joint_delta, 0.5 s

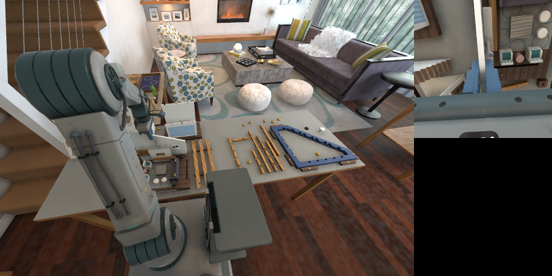R joints 81 18 2 113 1 49 -80, 142 -436 210, 2 0 -100, 0 100 0, 8. Torso joints 512. Base. Head -97 49. Camera -86 72 741, -8 -66 -75, -99 12 0

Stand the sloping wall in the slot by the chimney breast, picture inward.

R483513496502482489525493 B500500500 E500500
